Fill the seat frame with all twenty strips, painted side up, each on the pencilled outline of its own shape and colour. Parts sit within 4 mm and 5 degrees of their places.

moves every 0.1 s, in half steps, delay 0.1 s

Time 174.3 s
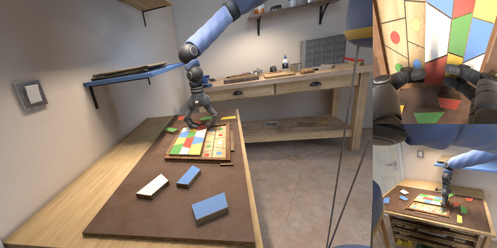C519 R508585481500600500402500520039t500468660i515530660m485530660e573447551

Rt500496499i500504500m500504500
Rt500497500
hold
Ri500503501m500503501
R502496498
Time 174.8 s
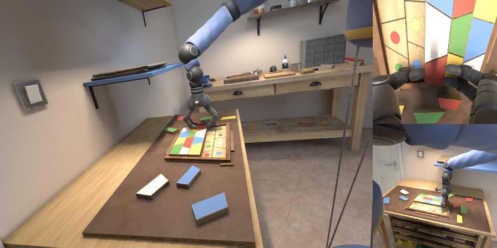C519 R508585481500600500402500520045t500465659i515532659m485532659e573447551

R502490498i500503501m500503501
R502484500
R502478502500496500500i500500501m500500501
R500476506500488500500t500500499i500499500m500499500
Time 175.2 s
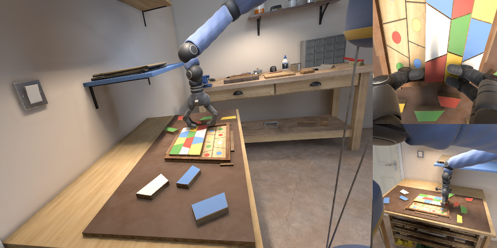C519 R508583482500600500402500519048t500465659i515535660m485535660e574446552

R497482518500472500500e508486506
R492490530500454500500e508484506
R489496543500438500500
R485496551500426500500
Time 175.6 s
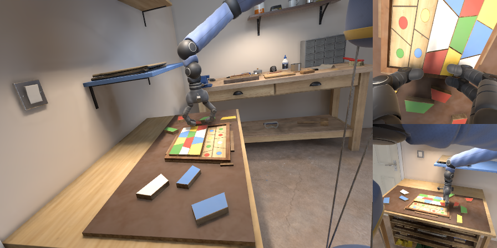C519 R505581490500600500402500480047t500465659i515534660m485534660e576443553

R487498557502420500500
R484498559502416500500
R485498557500416500500e510488507
R485500557500416500500e506488504
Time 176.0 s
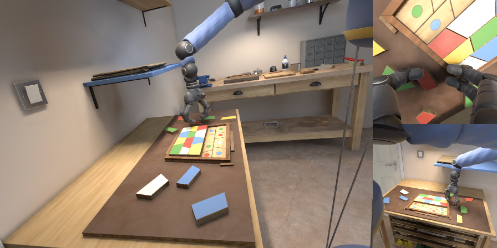C519 R501581502501600500432500427047t500465659i515534660m485534660e579441555

R485504551502424502500e508496504
R489510543502436502500e504498502
R494512532502454500500
R495508516500474500500
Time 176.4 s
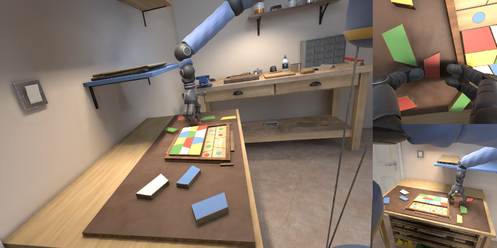C519 R499584511500600500466500406047t500465659i515534660m485534660e580440556

R500504506500490500500
hold
hold
hold
